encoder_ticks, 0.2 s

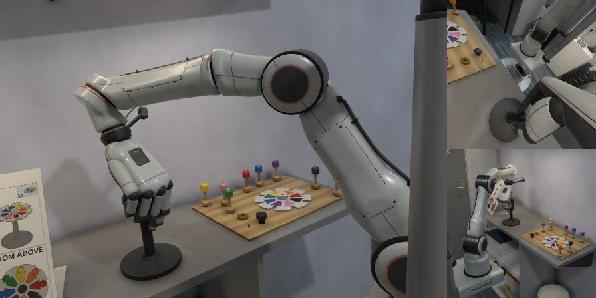R joints -35 24 73 -42 128 148, 508 302 114, 29 10 -95, -88 -36 -31, 11, tips 21 44 177, 22 87 178, 9 64 89, -15 61 79, -31 60 72. Torso joints 375. Base. Camera -256 548 469, 82 -51 -26, -55 -83 -10
1645,2319,2877,1571,3501,3735,11,21,44,177,22,87,178,9,64,89,-15,61,79,-31,60,72,375,0,0,2048

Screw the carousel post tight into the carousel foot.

1647,2318,2879,1575,3497,3733,0,24,54,174,23,78,176,9,64,89,-14,61,79,-31,59,73,375,0,0,2048
